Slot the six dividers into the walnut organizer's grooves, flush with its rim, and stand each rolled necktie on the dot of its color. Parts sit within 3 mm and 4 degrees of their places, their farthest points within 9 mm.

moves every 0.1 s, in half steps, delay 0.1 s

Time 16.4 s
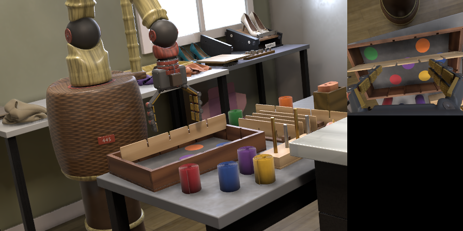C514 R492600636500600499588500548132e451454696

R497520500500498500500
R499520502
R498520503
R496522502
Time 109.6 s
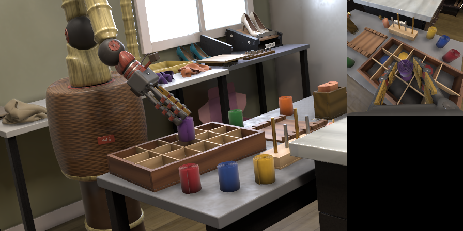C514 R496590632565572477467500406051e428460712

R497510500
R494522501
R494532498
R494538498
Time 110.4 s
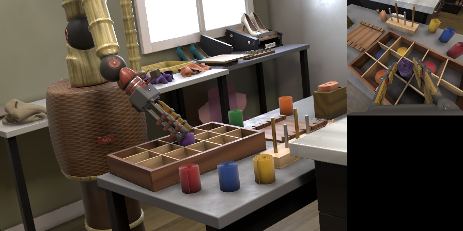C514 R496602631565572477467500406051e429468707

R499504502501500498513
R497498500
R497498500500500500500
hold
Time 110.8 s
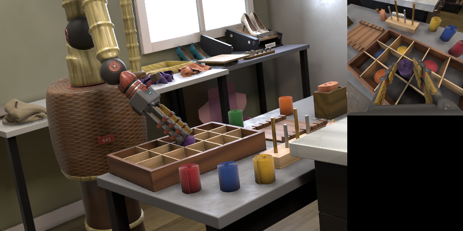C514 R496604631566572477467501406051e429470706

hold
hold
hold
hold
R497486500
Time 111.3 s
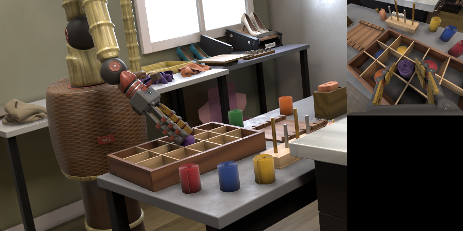C514 R496604631566572477467500406064e429470706

R497474498
R497462485498502499500
R497458468
R500464442500504500500
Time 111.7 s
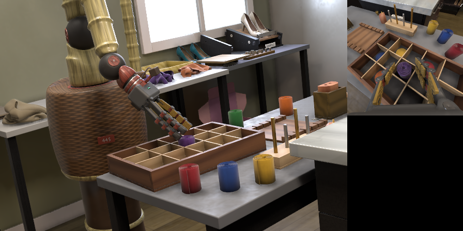C514 R496599629566572476466500406064e429467707

R500476419502508501500
R499488400500510500500
R500494393500510500500
R498496392500510500500
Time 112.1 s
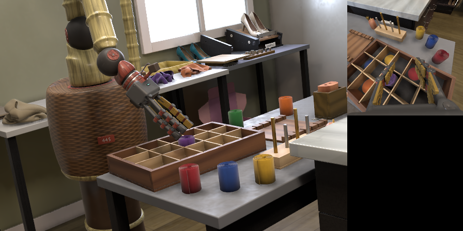C514 R496595611564572473461500408064e430467698

R498494392498510499500
R497494394497510500500
R498496395497510500500
R499496403497510500500
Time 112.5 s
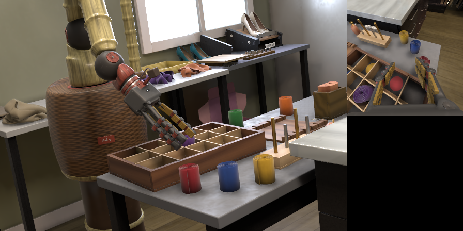C514 R496595588562572469455501411064e432472684

R498496418498508499500
R499494443498506499500
R499494466498506499500
R498494486
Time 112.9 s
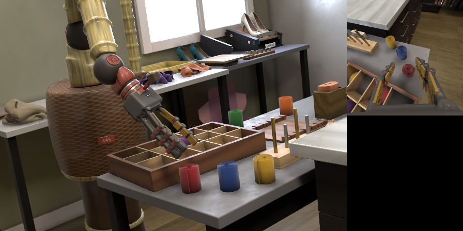C514 R496595572561572467451501413064e434477674

hold
hold
hold
hold
R496500502
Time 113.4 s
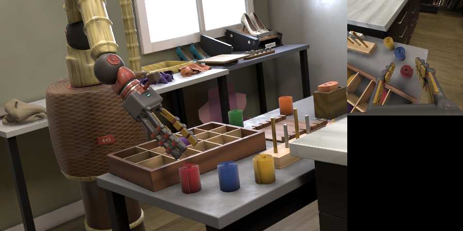C514 R496595570560572465450500413064e434478673

R494506501
R494514501
R493522499
R493526499
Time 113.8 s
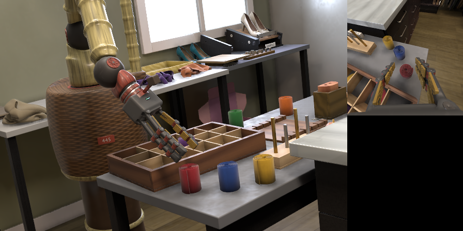C514 R496598570560572465450500413064e434479673

R496528499499500502500
R496524502
R498520503
R497512500
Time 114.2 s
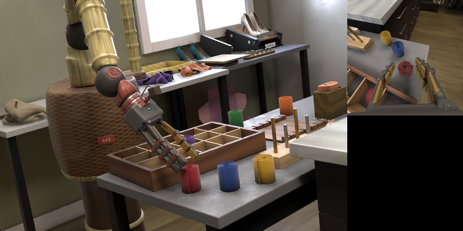C514 R495604570560572465450500413064e434483671

R499506502
R498502503
hold
hold
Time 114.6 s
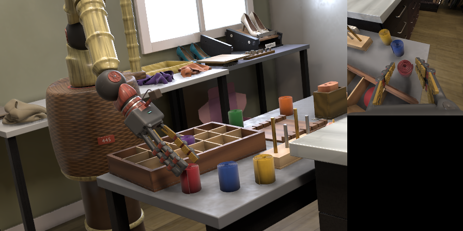C514 R495606570560572465450500413064e434485670

R496496502500500500483
hold
hold
R499496502
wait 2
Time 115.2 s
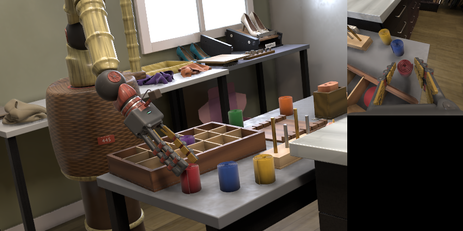C514 R495606570560572465450500414054e434485670

hold
hold
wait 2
R498486503
R498470506
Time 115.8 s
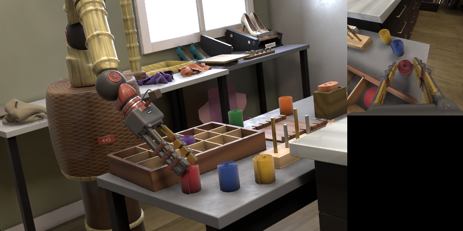C514 R495606570560572465450500414050e434485670

R497448513
R494430523500498500500
R492424542501496498500
R490428561501496498500
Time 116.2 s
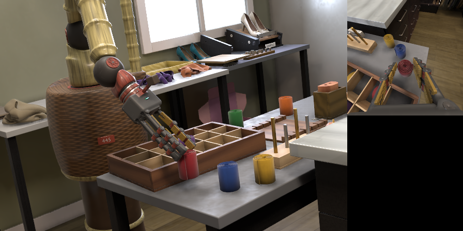C514 R495595573560572465450499413050e433478674

R490444581500496500500
R489460593500494500500
R488480597501494498500
R487496594503494500500
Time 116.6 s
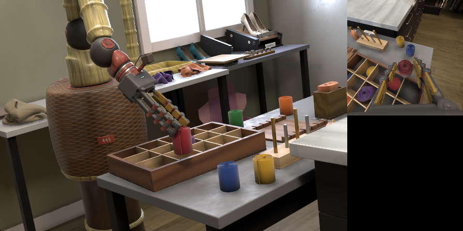C514 R493585590561572466453499412050e431465687

R491508577503494500500
R494514556
R495516532
R497514513500498500500
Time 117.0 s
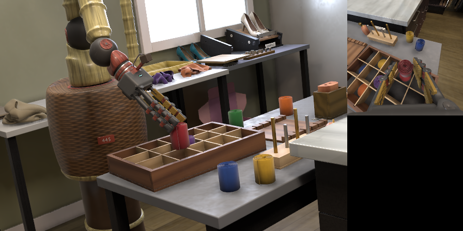C514 R492587605562572469455500411050e429462696

hold
R498500503
hold
hold
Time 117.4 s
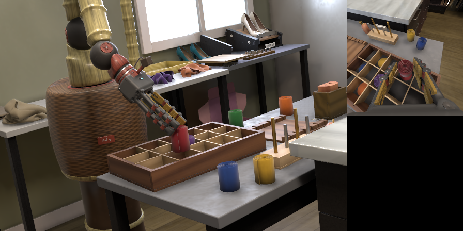C514 R492589605562572469456500410050e429463696

hold
hold
hold
R497502500
R497510500
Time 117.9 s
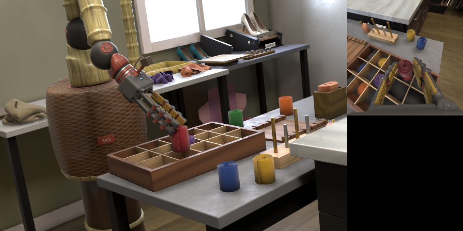C514 R492589605562572469456500410050e429463696

R497524500
R497536500
R496546502
R497544500
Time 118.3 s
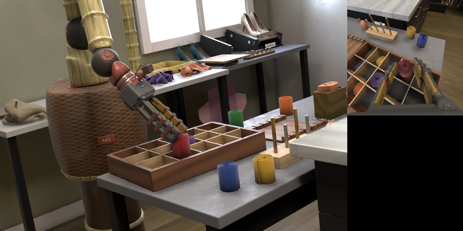C514 R492596605562572470456500410050e429466694

R497536500
R496526502
R496514502
R498506503500500500514
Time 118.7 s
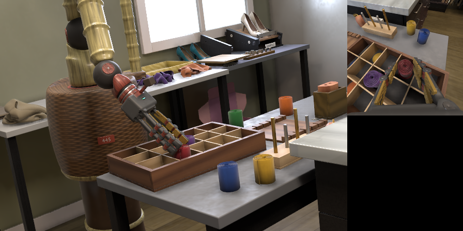C514 R491603605562572469456500410050e430472691

hold
hold
hold
hold
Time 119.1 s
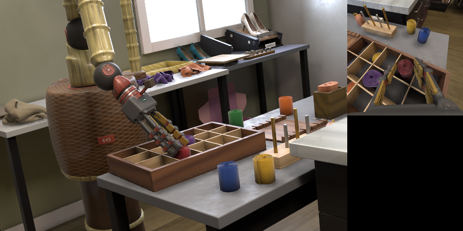C514 R491604605562572470456500410059e430473691

hold
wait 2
R497486500
R498474499
R507462488
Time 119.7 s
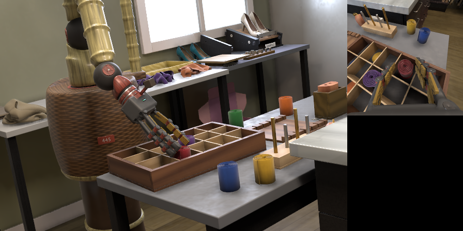C514 R491604605562572470456500410065e430473691

R518458474
R532464449
R543476432
R554486418
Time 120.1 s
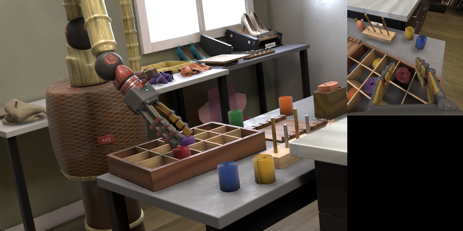C514 R495596599562572469456500410065e432469689

R558492413498498499500
R559494412
R556494412
R553492419498500499500
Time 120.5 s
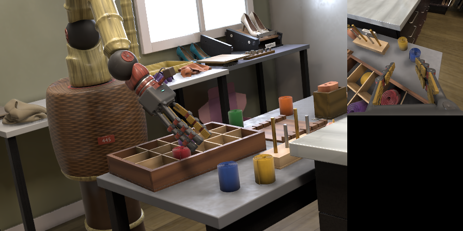C514 R508595580563572471457501410065e439475676

R545494433
R530494452
R517494472
R506492489
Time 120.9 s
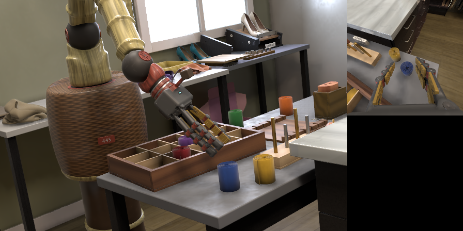C514 R518595566563572471458501409065e445483666

hold
R497494500
hold
hold
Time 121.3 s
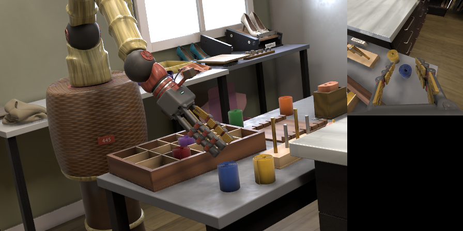C514 R519594564563572470457500410065e445484666

hold
hold
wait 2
R498500503
R498506503
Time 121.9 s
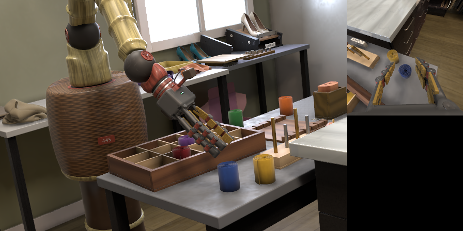C514 R519595564563572470457500410065e445484666

R498516503500498500500
R498522503
R496528505
R496528505
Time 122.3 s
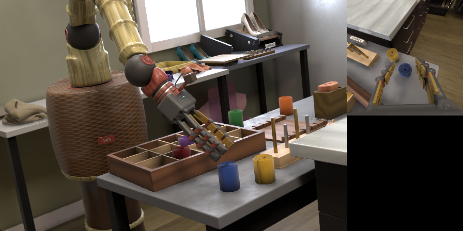C514 R519598564563572471458500409065e445486665

R496526502
R497520500
R496512502
R498506503
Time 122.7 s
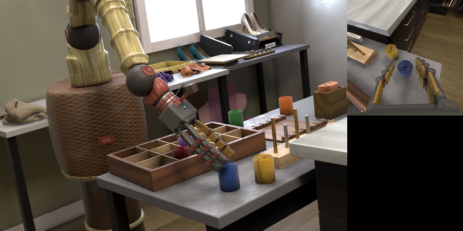C514 R519605564563572471458500409065e446491663

hold
hold
R498496503500500500483
hold
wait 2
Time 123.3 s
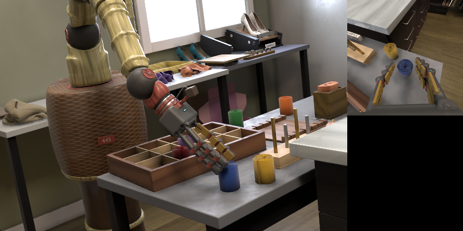C514 R519606564563572471458500409065e446491663

hold
hold
hold
hold
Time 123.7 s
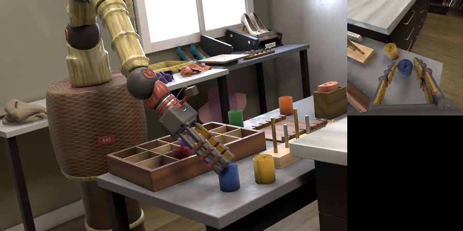C514 R519606564563572471458500409052e446491663

hold
hold
R498484503
R498472506
R498456519500498500500
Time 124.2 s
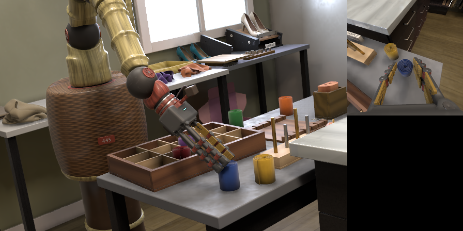C514 R519605564563572471458500409051e446491663

R499448537500496500500
R502444562500494500500
R504448582500490500500
R506454596500488500500
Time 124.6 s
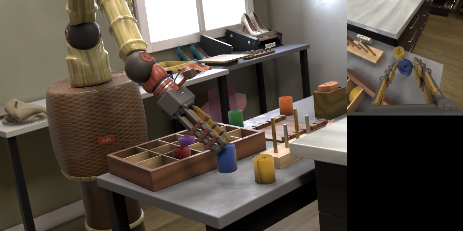C514 R520595574564572472460500408051e445481669

R506462603503488500500
R505468608503488500500
R506472609501486498500
R505480611500486500500
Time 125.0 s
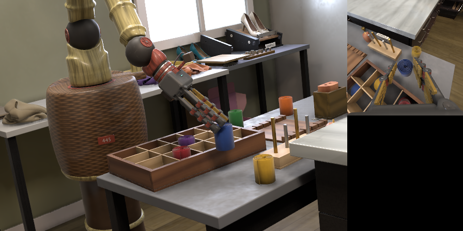C514 R521587595566572477468499405051e443469682

R507486612502486501500
R507490612503486500500
R507494612501486498500
R505496613501486498500
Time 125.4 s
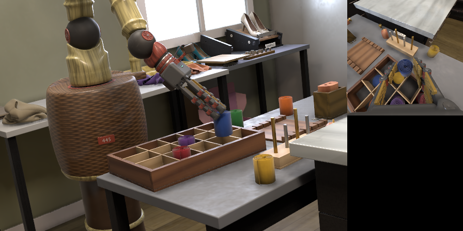C514 R523585618567572483477499403051e442461694

R505496613503486500500
R505498608503486500500
R504504599500488500500
R502510578500490500500
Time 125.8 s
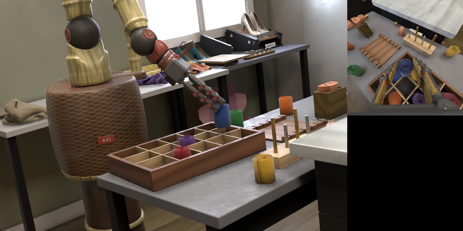C514 R524585641569572490486500401051e440457706

R501516557
R501516531503496500500
R499514514
hold
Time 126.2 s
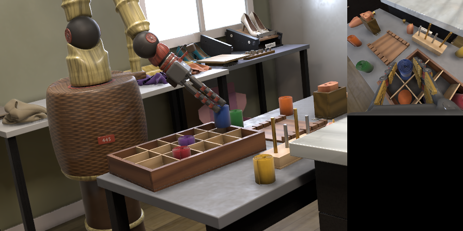C514 R525589651569572493489500401051e440457711

hold
hold
Re494520508
hold
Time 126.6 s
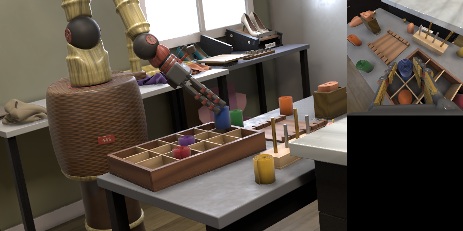C514 R525590652569572493490500401051e440458711

hold
hold
hold
hold
R499504502
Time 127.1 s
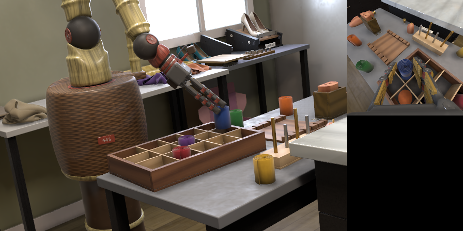C514 R525590652569572493490500401051e440459712

R499512502
R500524500498500499500
R500532500
R500540500
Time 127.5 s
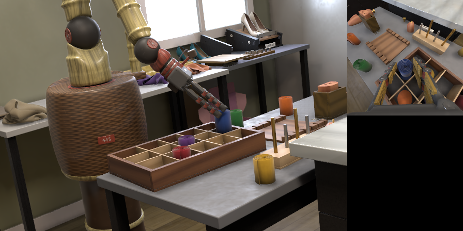C514 R525594651569572493490500401051e441461711

R499542502
R499534502
R498524503
R498510503
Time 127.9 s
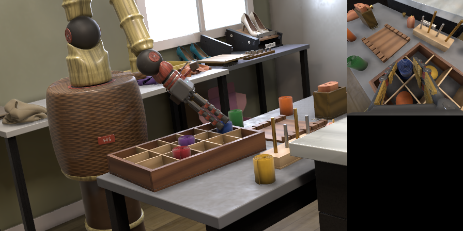C514 R526603651569572493490500401051e443468707

R496504502500500500513
R497500500
hold
hold
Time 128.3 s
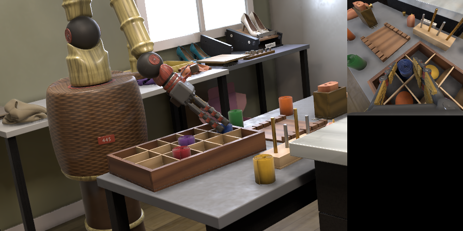C514 R526604651569572493490500401052e443469707

hold
hold
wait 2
R499484502
R499472504500498500500
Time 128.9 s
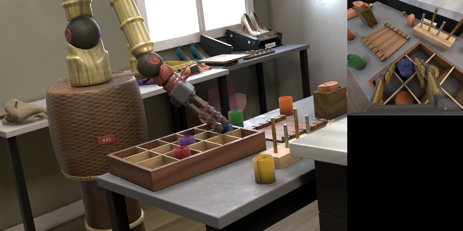C514 R526604651569572493490500401064e443469707

R502460520500496500500
R508458539500492500500
R516462564500486500500
R522474586499482502500
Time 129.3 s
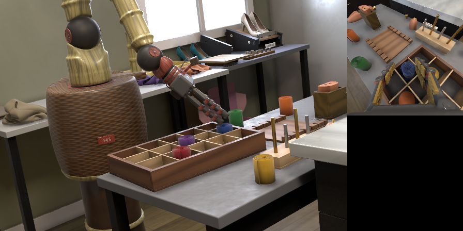C514 R527598655569572495492500400064e442464710

R527488602500478503500
R529494609502476501500
R529498612502476501500
R529498609502476501500
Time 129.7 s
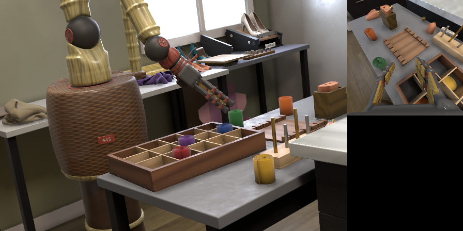C514 R533595675568573504507499400064e443460718

R525496601500478500500
R521496587500480500500
R514498564503486500500
R509498537503490500500
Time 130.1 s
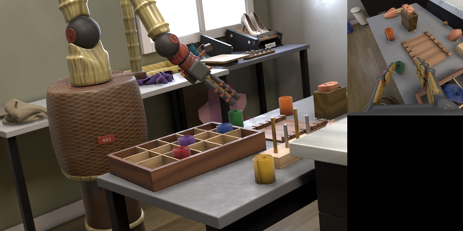C514 R539595696566574514522499403064e446459725

R502498517
hold
hold
hold
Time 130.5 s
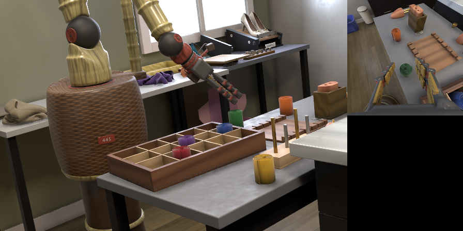C514 R540595701565574518527500404064e447459725

R499496502
hold
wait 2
R497500500
R499506502
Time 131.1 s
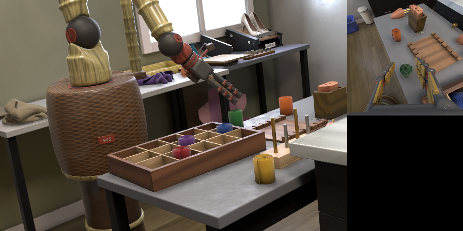C514 R540595701565574518527500404064e447459725

R502516501
R502524501
R499530502
R500528500
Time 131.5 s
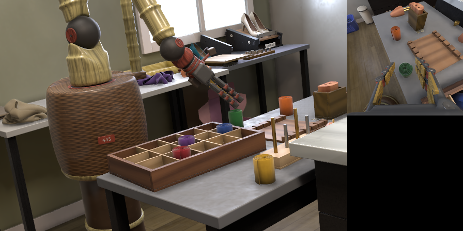C514 R541600701565574518527500404064e449461724

R499526502
R499520502
R496514502
R496506502
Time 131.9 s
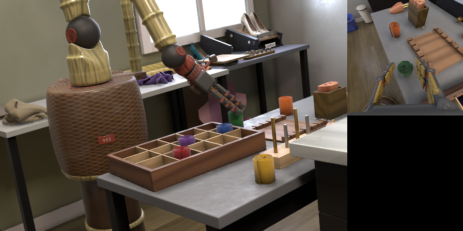C514 R541606701565574518527500404064e451466722

R499500502
R499498502
hold
R496498502500500500483
hold
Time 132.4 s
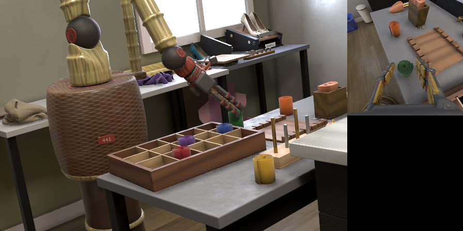C514 R541606701565574518527500404064e451467722

hold
hold
hold
hold
hold
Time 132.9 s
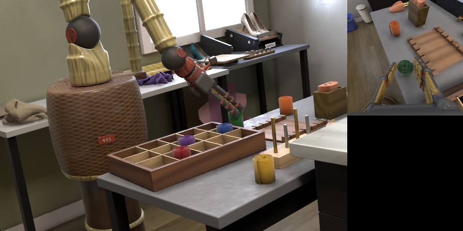C514 R541607701565574518527500404052e451467722

hold
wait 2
R497484500
R494470498
R486450489498504499500
